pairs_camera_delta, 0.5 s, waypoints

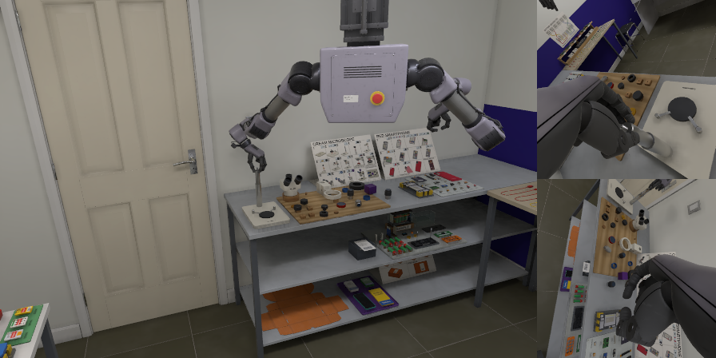R 798 -227 1834, 36 75 55, -91 15 40, 4, tips 15 33 108, 22 60 109, 5 44 74, -11 40 66, -27 38 59. L -60 -46 2069, 5 94 33, -95 -6 31, 15, tips 17 -31 124, 21 -59 125, 5 -62 125, -12 -43 56, -28 -40 50. Base. Camera 1639, -5 -94 -33

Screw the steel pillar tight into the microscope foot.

R: position x=+0 y=+0 z=+0 grip=+1 thumb thumb_x=+0 thumb_y=-1 thumb_z=+0 index index_x=+0 index_y=+0 index_z=+0 middle middle_x=+0 middle_y=+0 middle_z=+0 ring ring_x=+0 ring_y=+0 ring_z=+0 little little_x=+0 little_y=+0 little_z=-1 | L: rotation rx=-0.1 ry=-0.9 rz=-0.3 grip=+6 thumb thumb_x=-1 thumb_y=+4 thumb_z=+0 index index_x=+0 index_y=-4 index_z=+0 middle middle_x=+0 middle_y=-4 middle_z=+0 ring ring_x=+0 ring_y=+0 ring_z=+0 little little_x=+0 little_y=+0 little_z=+0 | base forward=+0 left=+0 turn_left=+0.0
